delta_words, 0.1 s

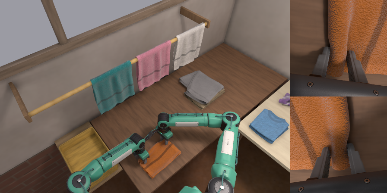R 76 1239 664, 4 99 -14, -65 13 75, 30. L -62 1239 541, 12 99 -8, 62 -14 -77, 31. Base. Camera 1258, -3 76 65, 100 4 0

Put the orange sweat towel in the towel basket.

R right 3 down 3 near 2 tipaway 0 close 3 L right 2 down 3 near 4 tipaway 0 close 4 B500500500
